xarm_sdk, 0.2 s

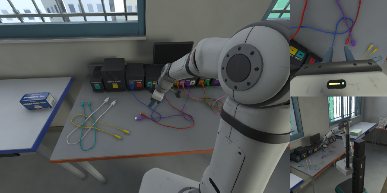R 447 276 89, 0 34 -94, -100 0 0, 37. Base. Head 17 46. Camera 0 174 603, 66 21 -72, 30 -95 0
arm.set_servo_cartesian([446.7, 275.8, 88.7, -179.9, 20.1, -90.0])
arm.set_gripper_position(284)
base.move(0.0, 0.0, 0.0)
head.move(17.4, 45.8)

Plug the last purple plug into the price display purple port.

arm.set_servo_cartesian([407.9, 305.4, 77.9, -179.9, 20.0, -79.8])
base.move(0.1, 0.0, 0.0)
